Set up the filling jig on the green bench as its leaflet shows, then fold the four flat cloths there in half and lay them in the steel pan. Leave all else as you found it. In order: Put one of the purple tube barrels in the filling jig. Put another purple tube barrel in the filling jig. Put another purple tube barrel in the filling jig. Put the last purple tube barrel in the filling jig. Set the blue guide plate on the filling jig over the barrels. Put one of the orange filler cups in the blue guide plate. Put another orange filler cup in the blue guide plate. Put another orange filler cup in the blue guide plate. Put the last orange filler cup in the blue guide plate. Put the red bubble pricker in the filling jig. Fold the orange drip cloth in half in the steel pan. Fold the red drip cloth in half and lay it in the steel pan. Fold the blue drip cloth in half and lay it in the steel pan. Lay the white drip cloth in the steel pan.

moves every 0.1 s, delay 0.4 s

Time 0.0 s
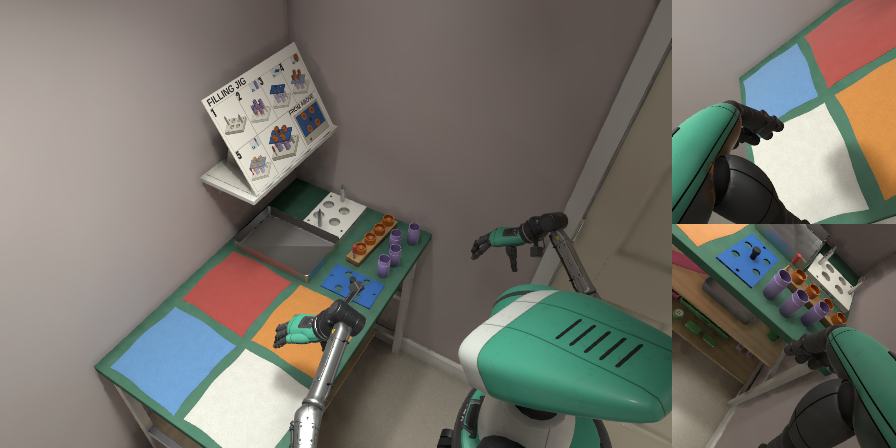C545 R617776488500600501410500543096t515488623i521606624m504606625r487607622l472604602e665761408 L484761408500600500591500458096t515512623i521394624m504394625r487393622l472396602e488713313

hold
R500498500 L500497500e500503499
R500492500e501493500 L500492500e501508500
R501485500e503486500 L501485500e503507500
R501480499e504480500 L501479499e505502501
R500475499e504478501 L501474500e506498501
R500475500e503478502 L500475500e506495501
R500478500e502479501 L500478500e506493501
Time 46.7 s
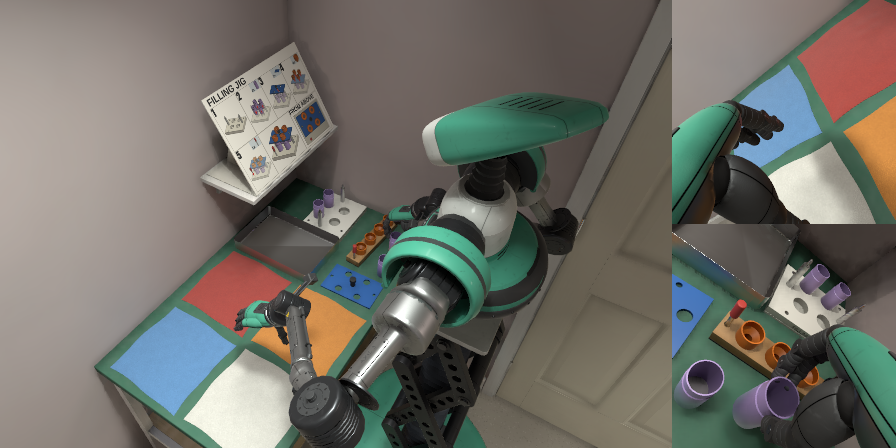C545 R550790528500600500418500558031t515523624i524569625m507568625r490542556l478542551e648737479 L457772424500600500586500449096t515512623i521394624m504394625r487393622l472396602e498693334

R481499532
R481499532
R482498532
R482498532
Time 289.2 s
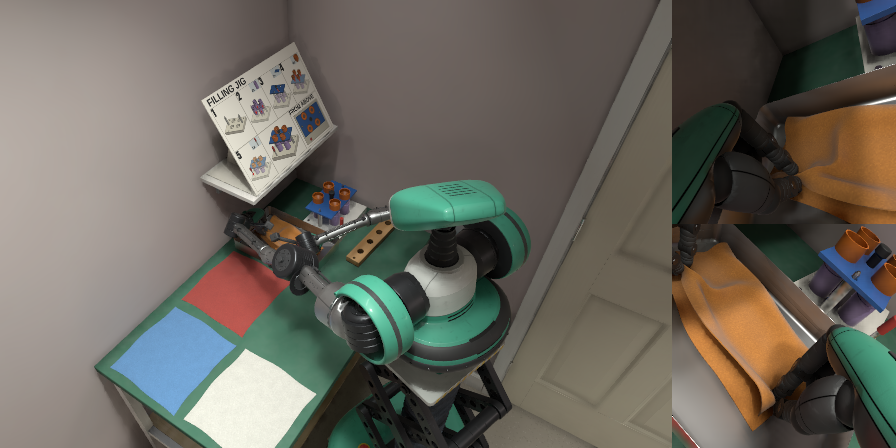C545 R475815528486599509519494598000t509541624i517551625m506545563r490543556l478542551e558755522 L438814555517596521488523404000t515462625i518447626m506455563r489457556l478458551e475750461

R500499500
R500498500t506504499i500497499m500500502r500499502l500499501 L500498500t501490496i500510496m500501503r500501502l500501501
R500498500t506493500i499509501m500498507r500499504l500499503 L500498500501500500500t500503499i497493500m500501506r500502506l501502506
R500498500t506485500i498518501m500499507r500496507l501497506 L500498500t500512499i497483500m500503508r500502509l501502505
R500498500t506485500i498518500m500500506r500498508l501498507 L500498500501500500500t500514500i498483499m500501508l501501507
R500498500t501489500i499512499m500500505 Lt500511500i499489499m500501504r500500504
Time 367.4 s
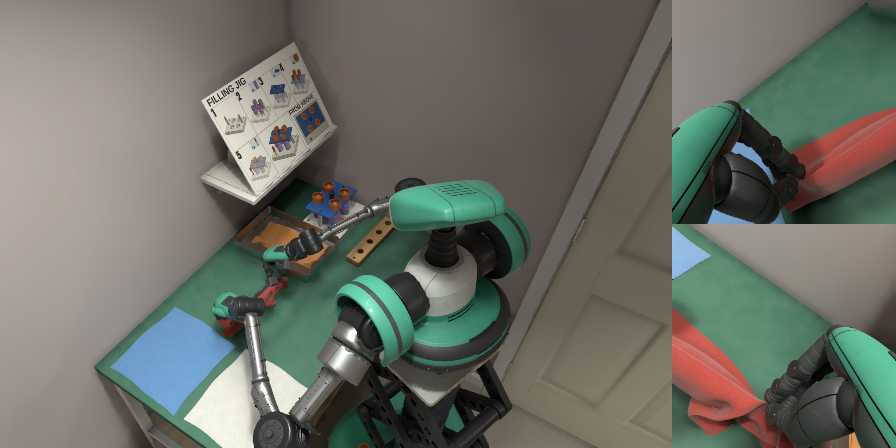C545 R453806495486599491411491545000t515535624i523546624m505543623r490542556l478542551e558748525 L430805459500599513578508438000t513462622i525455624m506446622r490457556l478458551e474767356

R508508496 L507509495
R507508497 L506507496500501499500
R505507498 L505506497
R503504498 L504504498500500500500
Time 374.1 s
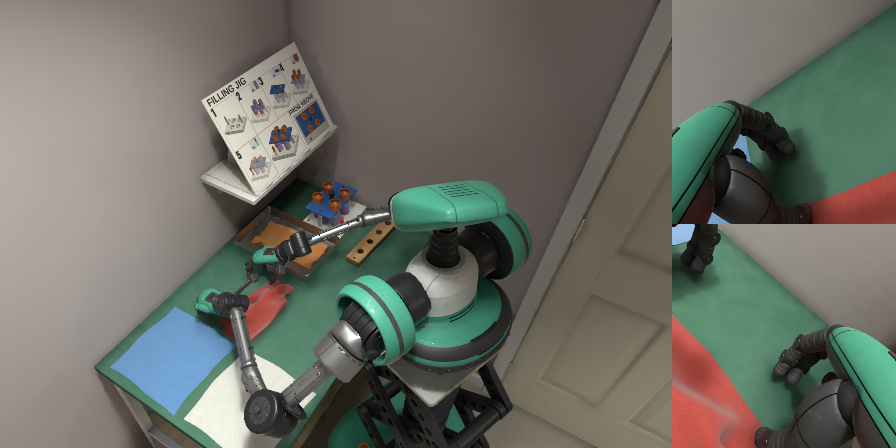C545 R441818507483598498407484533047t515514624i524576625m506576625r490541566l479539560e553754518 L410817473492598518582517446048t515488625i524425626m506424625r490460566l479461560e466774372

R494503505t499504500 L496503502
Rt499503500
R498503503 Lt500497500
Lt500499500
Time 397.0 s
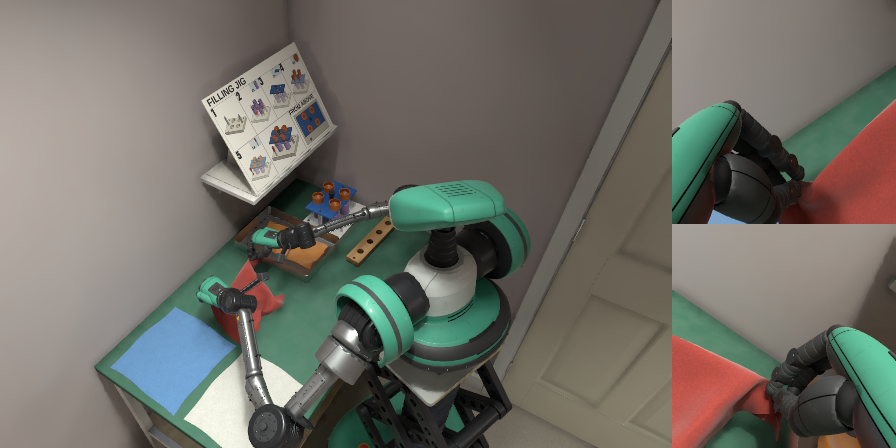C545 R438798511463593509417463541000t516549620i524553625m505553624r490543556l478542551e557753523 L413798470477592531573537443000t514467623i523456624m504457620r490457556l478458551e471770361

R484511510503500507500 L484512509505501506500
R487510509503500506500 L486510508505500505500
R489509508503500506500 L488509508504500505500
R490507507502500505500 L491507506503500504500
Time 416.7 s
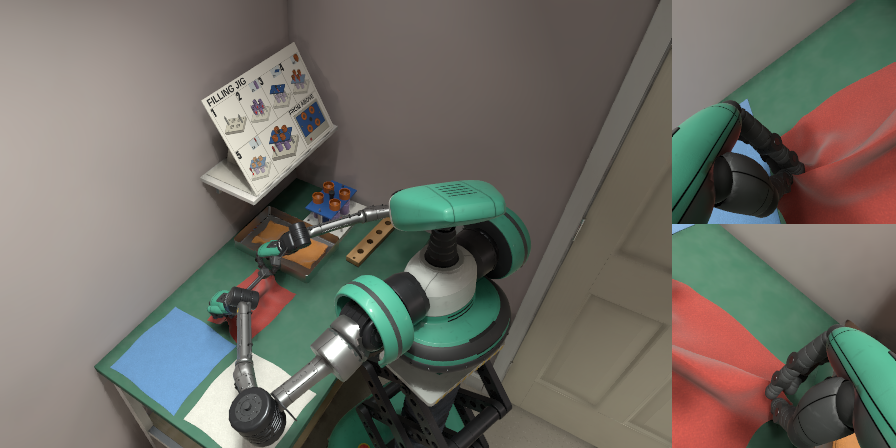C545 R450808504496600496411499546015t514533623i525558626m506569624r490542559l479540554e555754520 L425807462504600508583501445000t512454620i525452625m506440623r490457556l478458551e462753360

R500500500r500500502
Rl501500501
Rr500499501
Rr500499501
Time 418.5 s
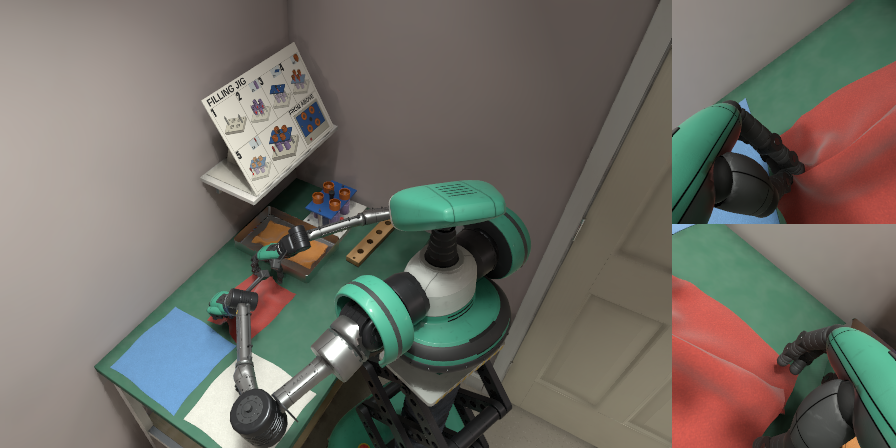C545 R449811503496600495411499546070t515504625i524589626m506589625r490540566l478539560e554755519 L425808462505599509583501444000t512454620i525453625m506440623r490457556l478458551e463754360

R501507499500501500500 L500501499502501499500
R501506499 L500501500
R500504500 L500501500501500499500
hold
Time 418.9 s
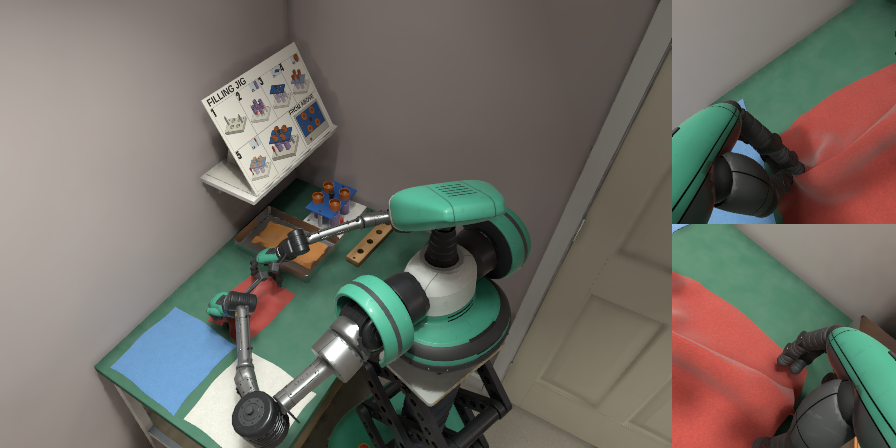C545 R448814502495600494411499546071t515504625i524589626m506590625r490540566l478539560e554757518 L425809462506599512582501443000t511454620i525453625m506440623r490457556l478458551e464755359

R500500500
hold
hold
R501500500t500504500i500496500m500495500
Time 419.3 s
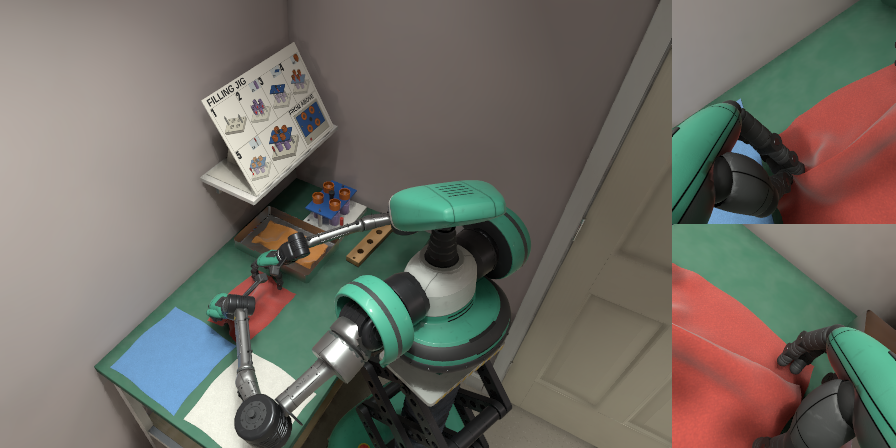C545 R448817502495600494412499547071t515504625i524589626m506590625r490540566l478539560e554758517 L425809462508599514582501442000t511454620i525453625m505440623r490457556l478458551e465757359

R502500499
R502499499i500496500m500495500
R502499499t500504500i500496500m500495500
R503499498i500496500m500495500
R503500498t500504500i500496500m500495500
R502500498t500504500i500495500m500495500
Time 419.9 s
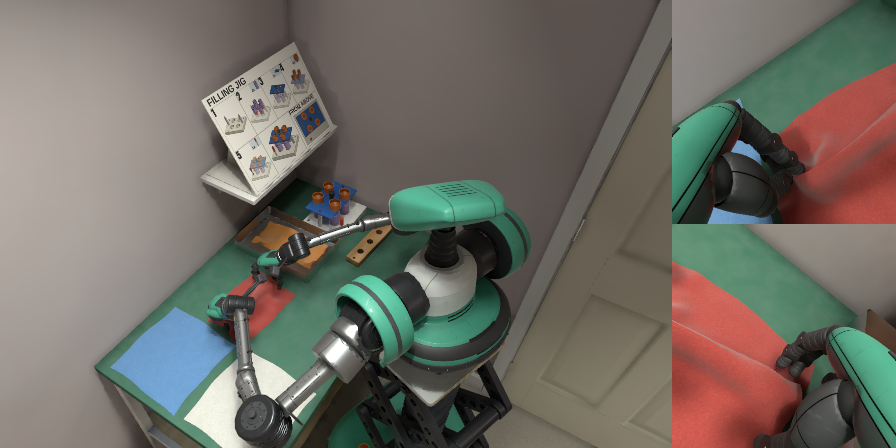C545 R448817502495600494412499547064t515507625i524586626m506586625r490540566l478539560e554758517 L425809462508599514582501442000t511454620i525453625m505440623r490457556l478458551e465757358

R502500499t500504500i500495500m500495500
R502500499t500504500i500495500m500495500
R502500499t500504500i500495500m500495500
Rt500504500i500494500m500495500
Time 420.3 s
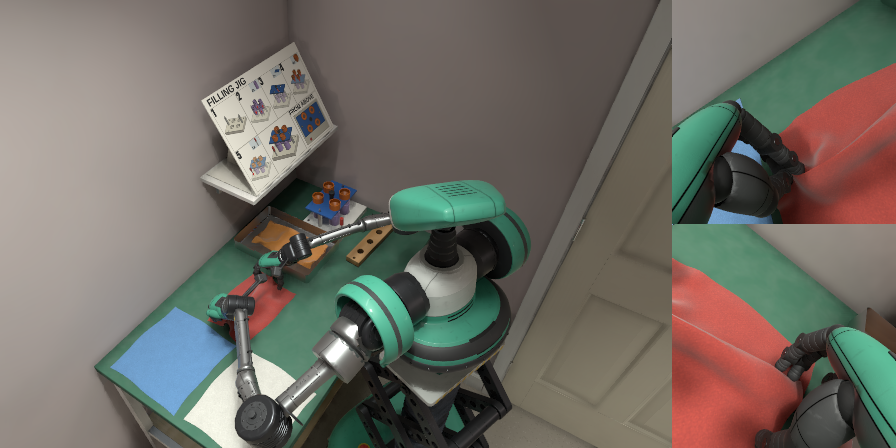C545 R449817501495600494412499547055t515511625i524581626m506580625r490540566l478539560e555759518 L425809462508599514582501442000t511454620i525453625m505440623r490457556l478458551e465757358

Rt500504500i500494500m500495500
Rt500505500i500494500m500495500
R500499500t500505500i500494500m500495500
Rt500505500i500494500m500495500
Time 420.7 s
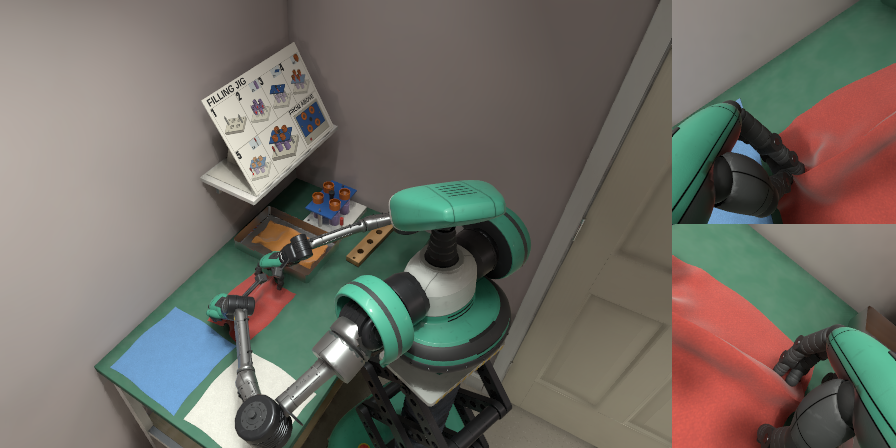C545 R450817500495600494412499547044t515516625i524575626m506574625r490540566l478539560e555759518 L425809462508599514582501442000t511454620i525453625m505440623r490457556l478458551e465757358

Rt500505500i500494500m500495500
Rt500505500i500494500m500495500
Rt500506500i500494500m500495500
Rt500506500i500494500m500494500
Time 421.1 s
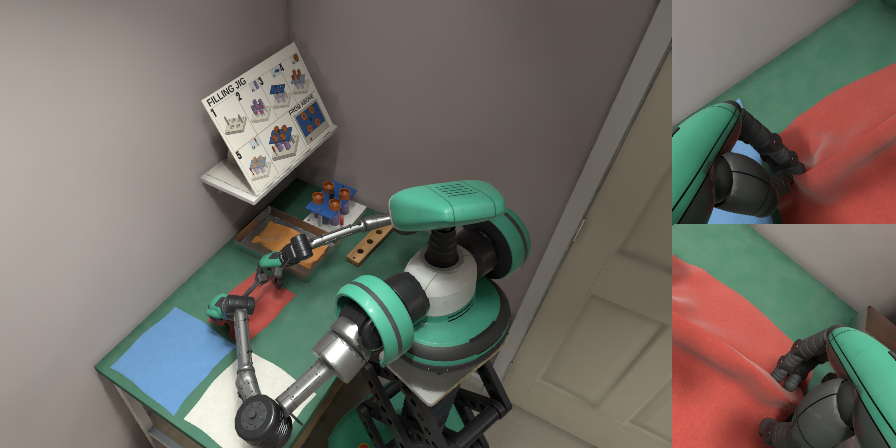C545 R450817500495600494412499547032t515521625i524567626m506567625r490540566l478539560e555759518 L425809462508599514582501442000t511454620i525453625m505440623r490457556l478458551e465757358

Rt500506500i500493500m500494500
Rt500506500i500493500m500494500
Rt500506500i500493500m500494500
Rt500506500i500493499m500494500
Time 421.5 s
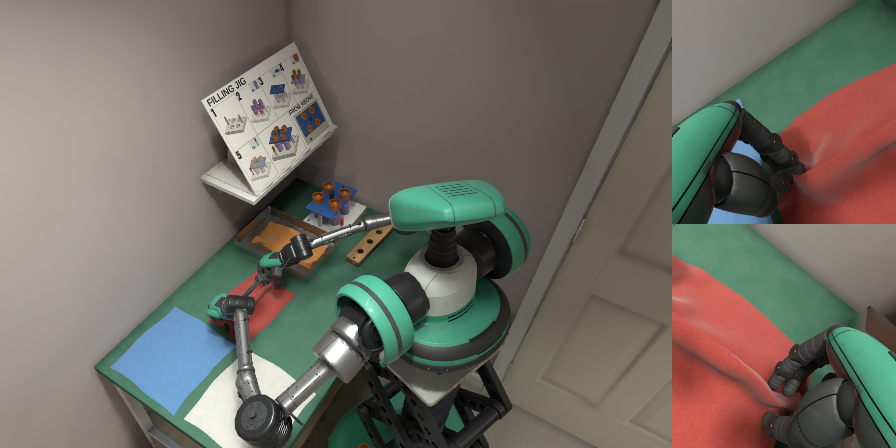C545 R450817500495600494412499547019t515527625i524560626m506561626r490540566l478539560e555759518 L425809462508599514582501442000t511454620i525453625m505440623r490457556l478458551e465757358

Rt500506499i500493498m500494499
Rt500506499m500494499
Rt500507499
Rt501510497i497496498m499496497
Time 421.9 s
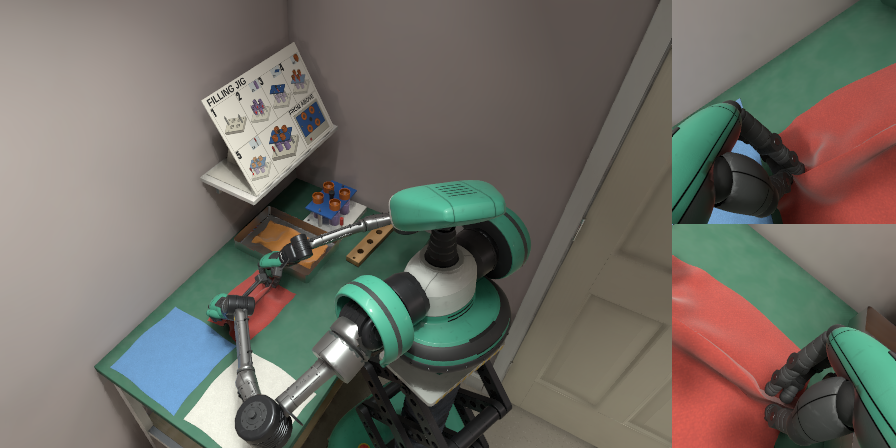C545 R450817500495600494412499547004t515534625i524552626m506554626r490540566l478539560e555759518 L425809462508599514582501442000t511454620i525453625m505440623r490457556l478458551e465757358

Rt502521492i496491496m499490494r500501498l501500498
Rt504531486i494485493m498485491r500500497
Rt504532485i494484493l501500497
Rr500500497l501500497
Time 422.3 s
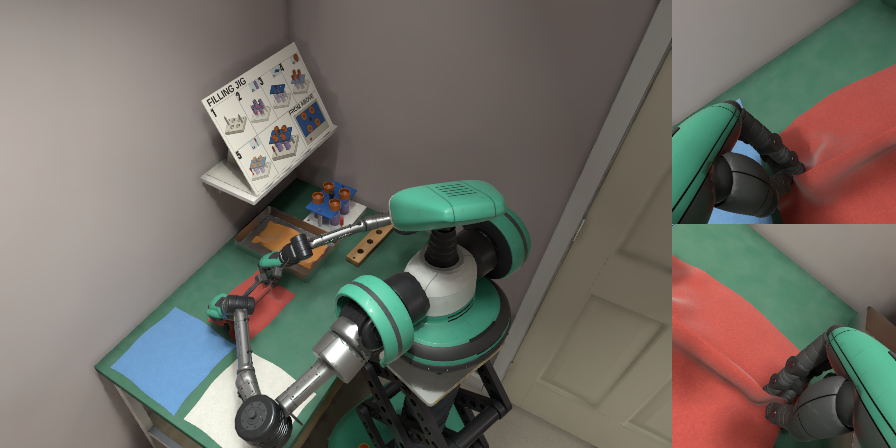C545 R450817500495600494412499547000t515536625i525549625m507551626r490540566l478539560e555759518 L425809462508599514582501442000t511454620i525453625m505440623r490457556l478458551e465757358

Rr500500497
Rm498485491r500500497l500500498
Rr500500497l500500498
R501499501l500500498e500496502 L500498500
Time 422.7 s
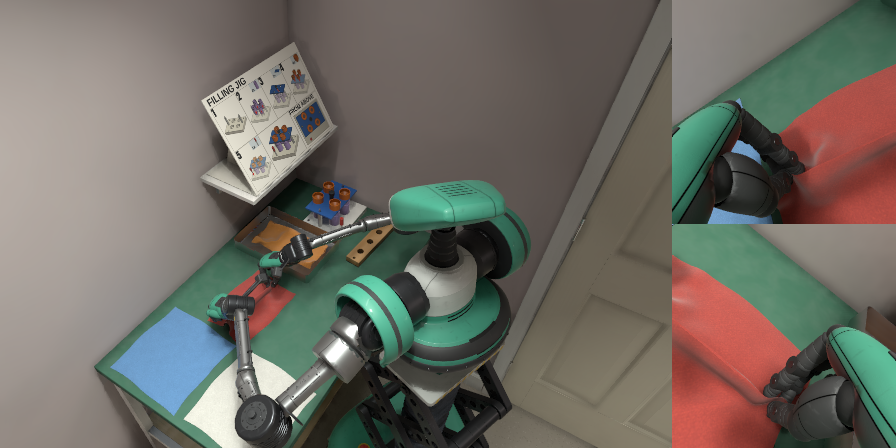C545 R450817500495600494412499547000t514537625i525549625m507550626r490540563l479539557e555759518 L425809462508599514582501442000t511454620i525453625m505440623r490457556l478458551e465757358

R501496501r500501497l500501498 L500496500
R501492501l500501498 L500494499
R501489501499500501500 L500492499499501501500
R501486501r499501499l500501499 L501489499
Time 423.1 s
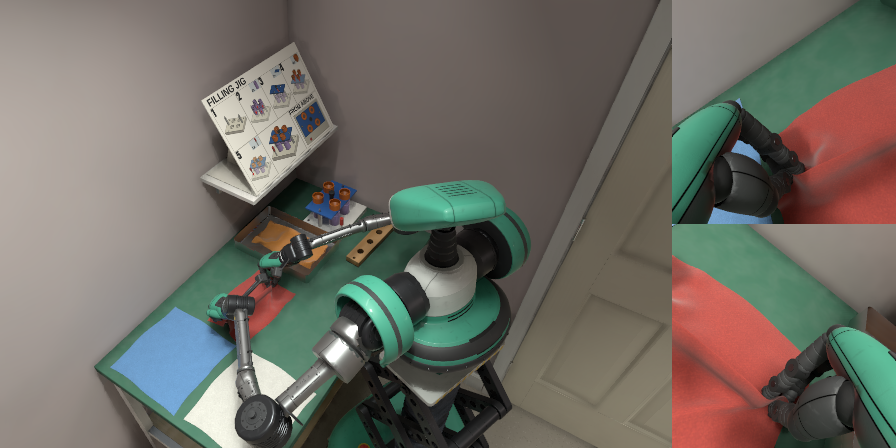C545 R450817500495600494412499547000t514538624i526547625m505550626r491540559l479539554e555759518 L425809462508599514582501442000t511454620i525452625m505440623r490457556l478458551e465757359

R500482501499499501500l500501499 L501485499
R500477501r499501499 L501483499499500500500
R501474501499499500500r500502499l500501499 L501480499498501501500
R502472501498501501500 L500478500499502502500
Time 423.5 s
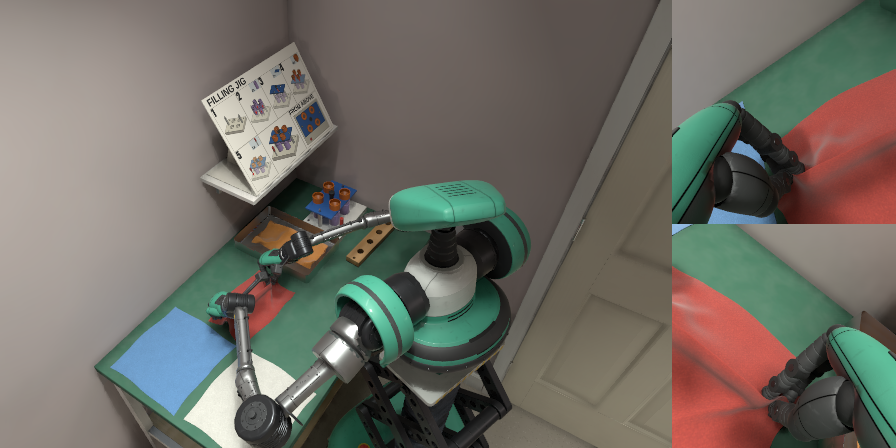C545 R450813500494600493412498547000t513538624i526547625m505550625r491541557l479540552e555757519 L425806462507599513581502442000t511454620i525452625m505440623r490457556l478458551e465756358

R504472500498503501500e503487508 L500478501500503502500
R507472498499505501500 L499477503501505502500e497493501
R511472497500507501500 L497476506501507503500e495491502
R513473496500509501500 L497477508502508503500e495492503
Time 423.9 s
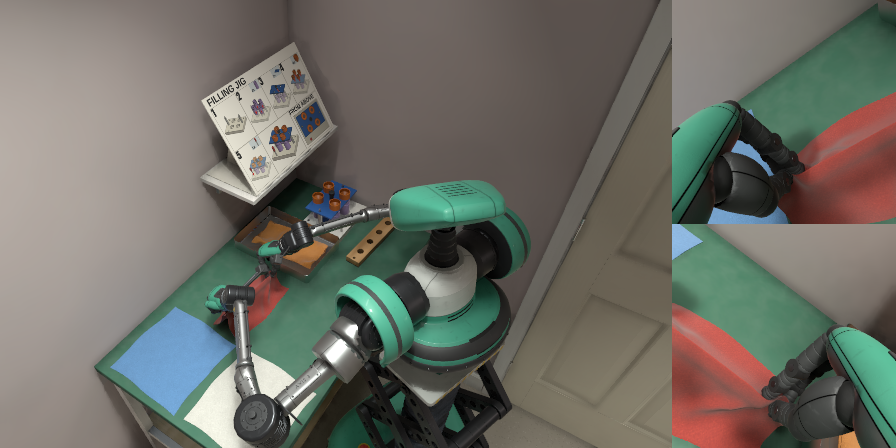C545 R450803500493599491411498546000t513538624i526547625m505550625r490542556l478542551e556754521 L426799461506599512581502441000t511454620i525452625m505440623r490457556l478458551e464755358

R513477495500510501500 L497479510503509503500
R512480495500511502500 L497482512504510503500
R513486495500512502500 L498488514504511504500
R513490495501512501500i493488494 L498492516504511504500
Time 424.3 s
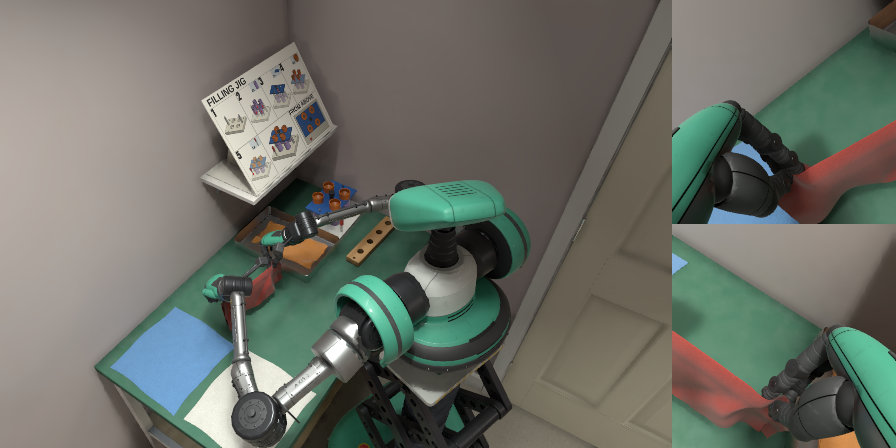C545 R454791499490599491416497554000t513538624i526547625m505550625r490543556l478542551e557748525 L425789463503599512575506435000t511454620i525452625m505440623r490457556l478458551e463753359

R513491494501513501500 L499493518504512503500
R512491493501513501500 L499494519505512503500
R512492494501513502500 L499494518505512504500
R512492494500513502500 L499494518505511504500
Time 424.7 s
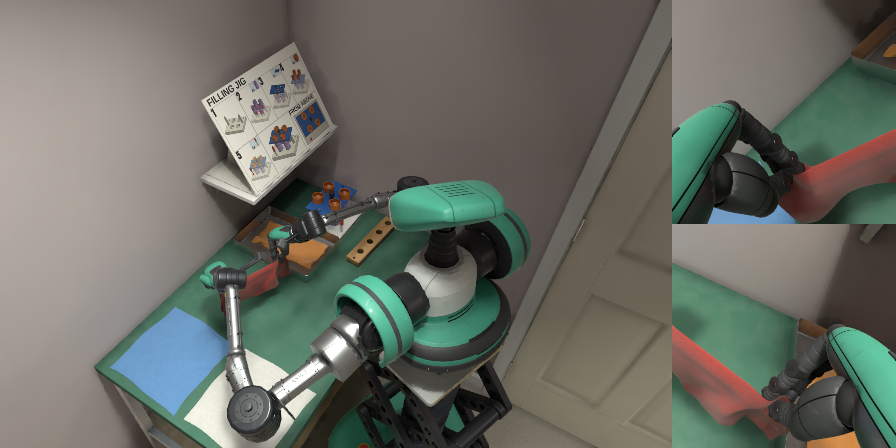C545 R459783497485599493427494568000t513538624i526546624m505550626r490543556l478542551e558746526 L424782469500599517564513424000t512454620i525453625m505440623r490457556l478458551e461749360

R511493494500513501500 L500494519506511503500
R510495494501513501500 L501496520506512503500
R508496494502514501500e490493492 L501498521506512502500
R506498494502513501500e489486492 L502498522506511502500
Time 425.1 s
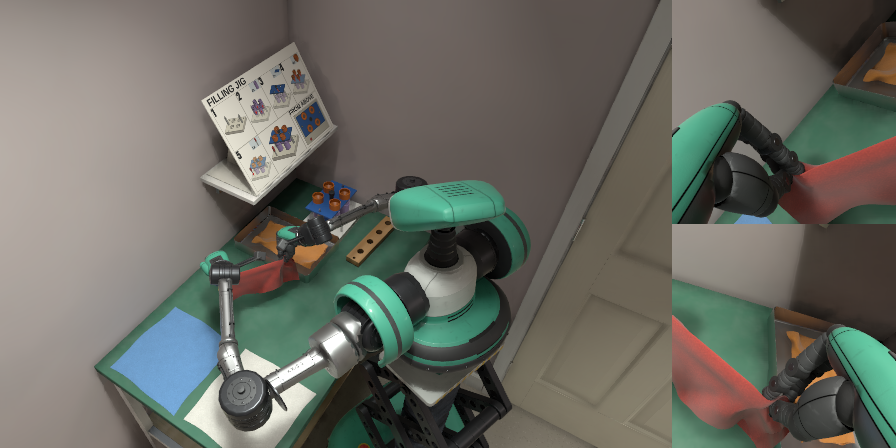C545 R464780495481598498443491581000t513538624i525547625m505550626r490543556l478542551e557745525 L423780477499597523549520415000t511453620i524453625m505440623r490457556l478458551e457740363

R504498495501513501500e489483492 L502498521506510502500
R504498495501512501500e490485492 L502499520506510502500
R504499496501510501500e492485493 L502499518505509502500
R504499497501509500500e493486493 L501499515504507502500
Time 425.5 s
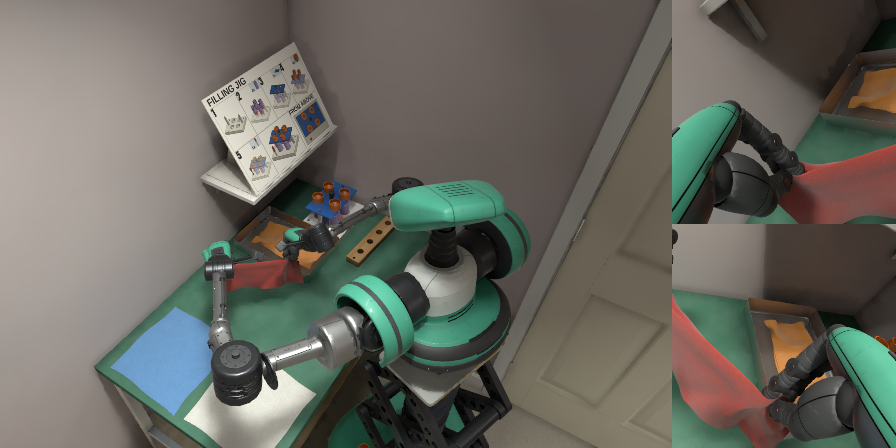C545 R468777493478598503461488591000t513538624i525547625m505550626r490543556l478542551e554744523 L424778487500595530532529410000t511453620i524453625m505440623r490457556l478458551e454724369

R503498497501507500500e494489494 L501498513504506501500
R503499497501505500500 L500499510503505501500
R502500498500504500500e497493497 L500500506502503501500
Re499492498 L499499504502502501500
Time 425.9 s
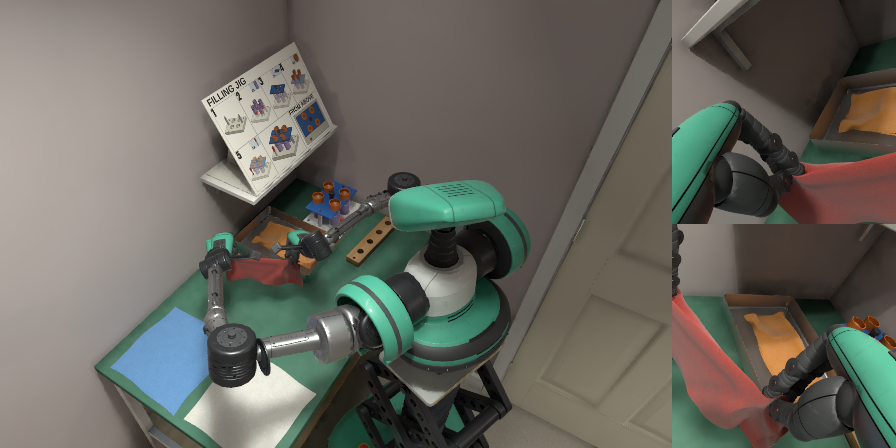C545 R469777491477597508477486596000t513538624i525547625m505550626r490543556l478542551e550738519 L425777495502593536518535408000t511453620i524453624m505440623r490457556l478458551e451720377

R502499499
R502499499500500500500
hold
hold
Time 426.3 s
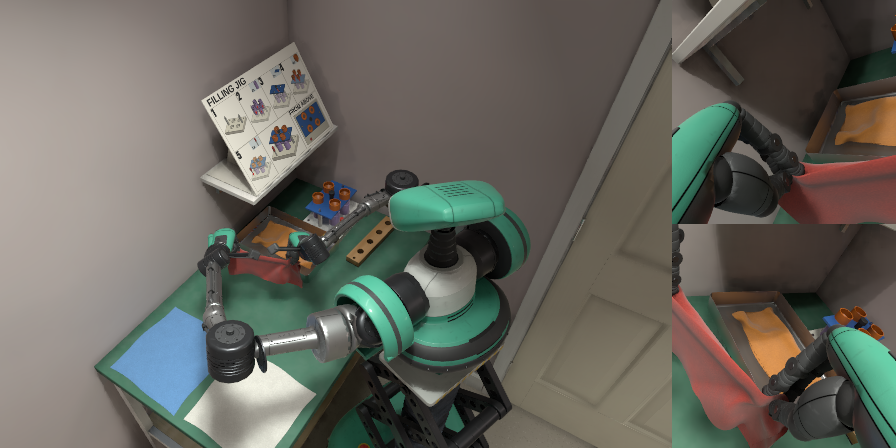C545 R470777491477597511485485598000t513539624i526548625m505550626r490543556l478542551e548734517 L426777499503592539511538408000t511453620i524453624m505440623r490457556l478458551e449722380

hold
hold
R501500499
hold
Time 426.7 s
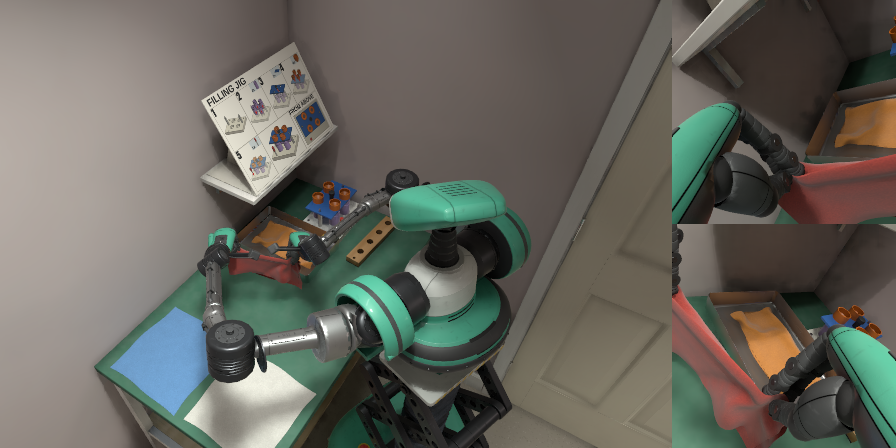C545 R470776491477597511486485598000t513539624i526548625m505550626r490543556l478542551e548733517 L426777500503592539511539408000t511453620i524454624m505440623r490457556l478458551e449723380

hold
hold
hold
hold
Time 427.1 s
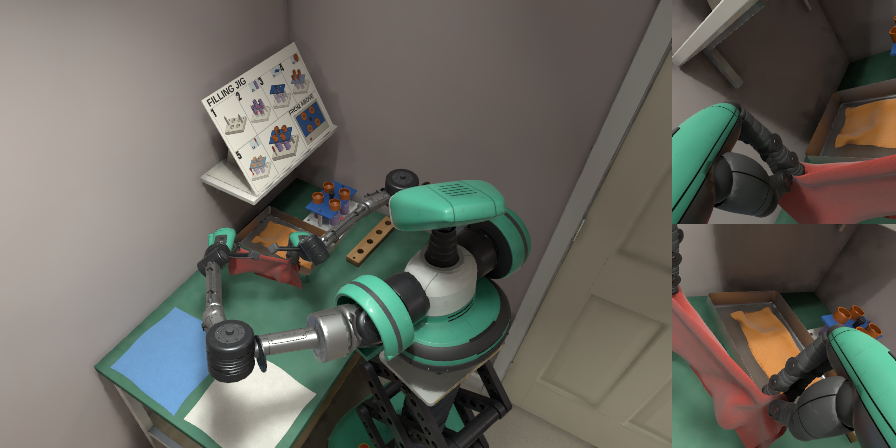C545 R470776491477597511486485598000t513539624i526548625m505550626r490543556l478542551e548733517 L426777500503592540511539409000t511453620i524454624m505440623r490457556l478458551e449723380

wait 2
R500500500 L497500501
R499501501500500500500 L497501503501500500500
R498503501500501500500 L496503505501501500500
R497504501500502500500 L495504507501501500500
R495504502500502500500 L494504509502502501500
R494505503500503500500 L493504510502503501500
R493506504501503500500 L493506512502503501500
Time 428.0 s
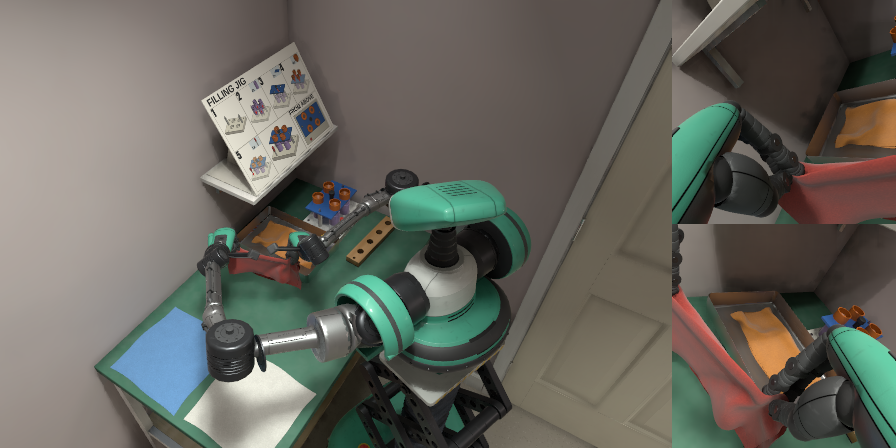C545 R470777491477597512487485598000t513539624i526548625m505550626r490543556l478542551e548733516 L426777500504592540510539409000t511453620i524454624m505440623r490457556l478458551e449723381

R493507504501504500500 L493507514502503501500
R493508505500504501500 L493508516503504501500
R493509508500504501500 L494509518503504500500
R495510510501504500500 L496508518501503501500
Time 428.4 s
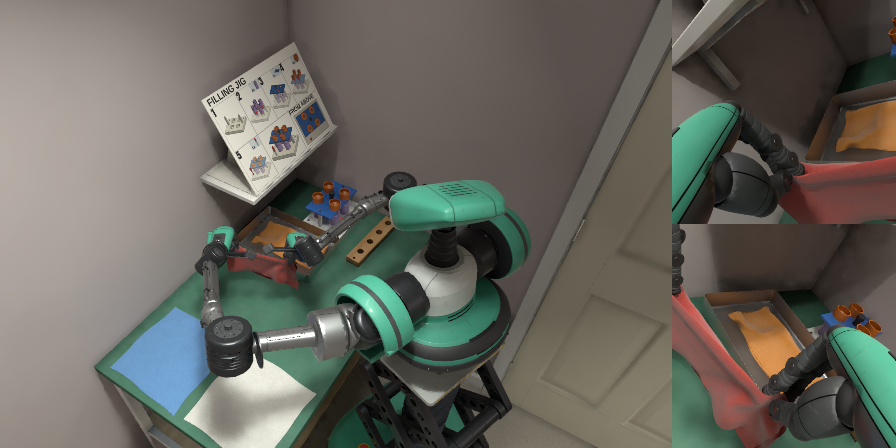C545 R468779492478597513491485598000t513539624i526548625m505550626r490543556l478542551e546734514 L424779504505591541507541409000t511453620i524454624m505440623r490457556l478458551e448725385

R498509510501503500500 L498504511
R500505507 L499501504
L498499500501499500500
R501500499500500500500
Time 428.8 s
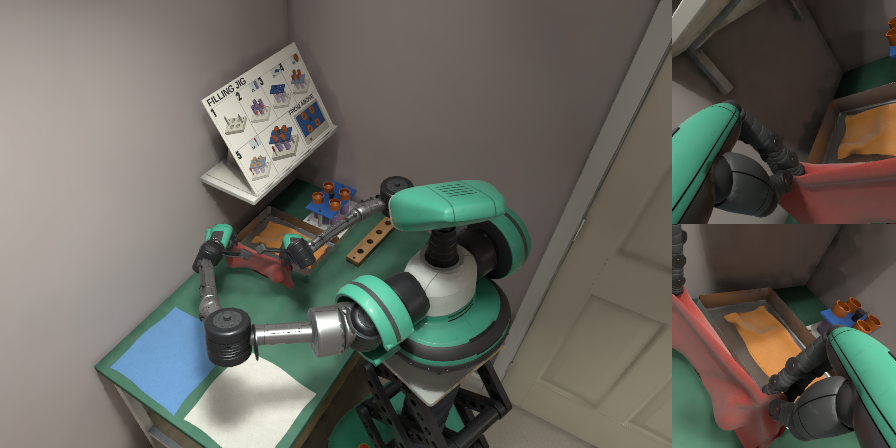C545 R464782495478596515498484599000t513539624i526548625m505550626r490543556l478542551e544736512 L423783511508590544501544410000t511453620i524454624m505440623r490457556l478458551e446727393

R501500499
hold
hold
hold
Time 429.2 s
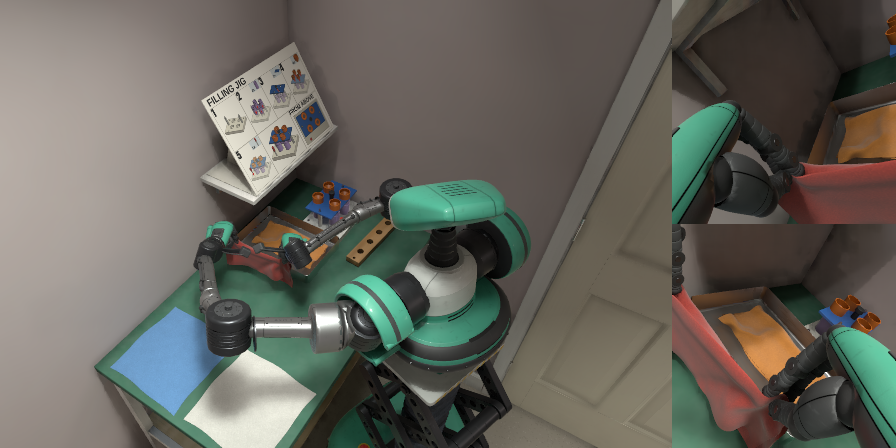C545 R463784498478596517501483599000t514539624i526548625m505550626r490543556l478542551e544737511 L422784514508590544499544410000t511453620i524454624m505440623r490457556l478458551e445727397

hold
hold
hold
hold
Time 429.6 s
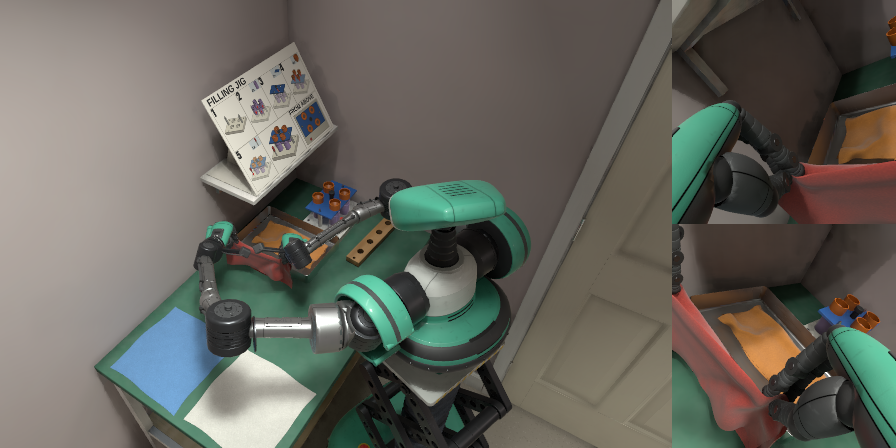C545 R463784498478596517502483599000t514539624i526548625m505550626r490543556l478542551e544737511 L422784514508589544499544410000t511453620i524454624m505440623r490457556l478458551e445727397

hold
hold
hold
R501500498499498500500 L498500495499498500500
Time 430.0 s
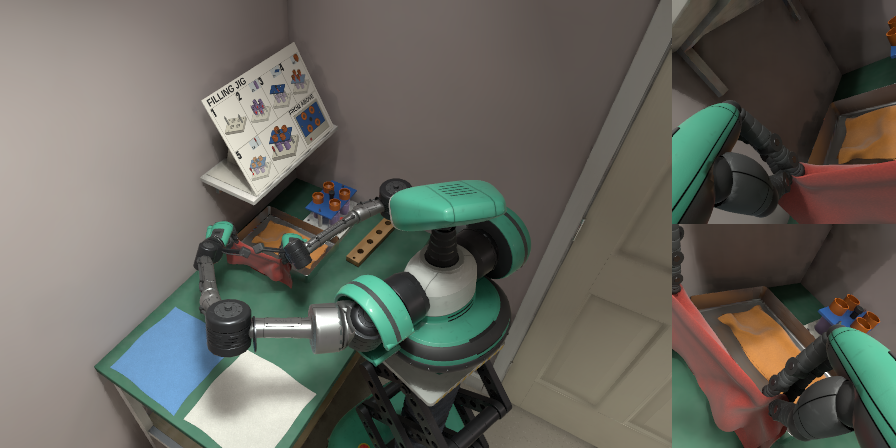C545 R463784498478596517502483599000t514539624i526548625m505550626r490543556l478542551e544737511 L422784514508589544499544410000t511453620i524454624m505440623r490457556l478458551e445727397

R501499495499496500500 L497500490499497500500
R502498491499493499500 L495499482498495500500
R502497488499491499500 L494500475497493500500
R502497486498490499500e503495505 L494499472497492500500
R502497486498490499500 L494499472497492499500
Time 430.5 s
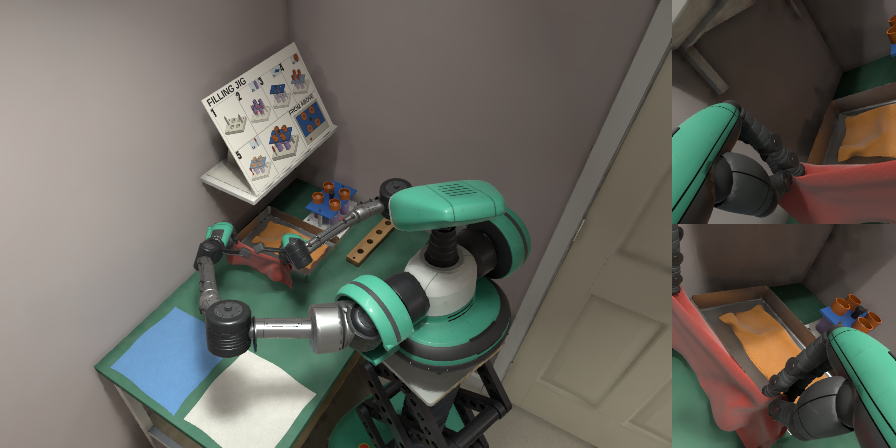C545 R463785498478596516500484599000t514539624i526548625m505550626r490543556l478542551e544737512 L422784513507590543501543410000t511453620i524454624m505440623r490457556l478458551e445726396

R502498487499490499500 L494500472496492499500e507495476
R501498488499490499500 L494500471496492499500e508496476
R499499488498490499500 L494500471496492499500e509493477
R498499489498490499500 L495499472496492499500e509492480
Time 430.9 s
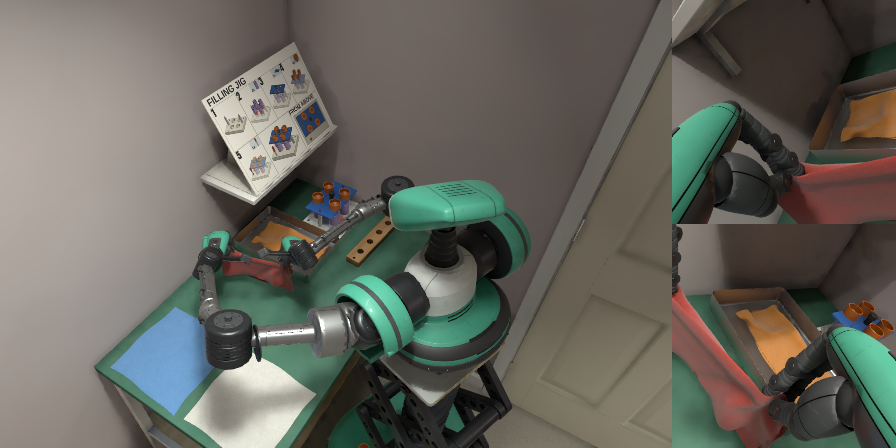C545 R464783493477597512488485598000t514539624i526548625m505550626r490543556l478542551e545736513 L420784502503591540510540409000t511453620i524454624m505440623r490457556l478458551e447723388

R499499490499490499500 L496499472496492499500
R499499491499490499500 L496499474496492499500
R499499493499492499500 L496500480497494499500
R500499495499495499500 L497500486498496500500
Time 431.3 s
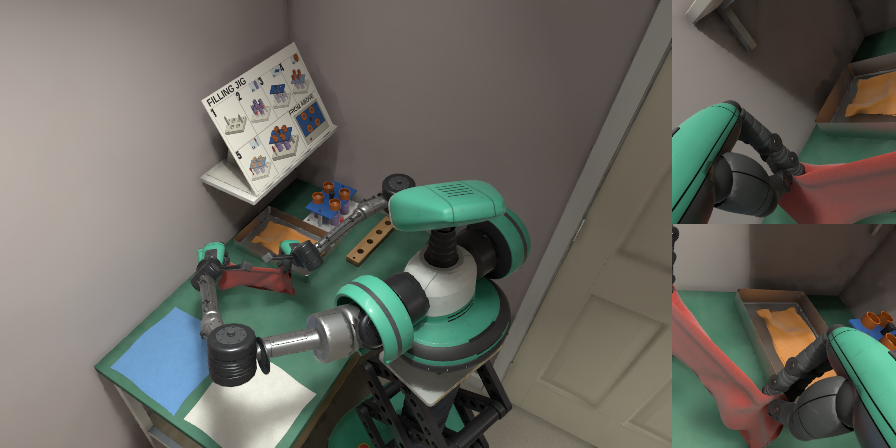C545 R464783487478597507475487596000t514539624i526548625m505550626r490543556l478542551e546735514 L419784489501593536521535409000t511453620i524454624m505440623r490457556l478458551e451721377

hold
L498500497
hold
R501500500500499500500
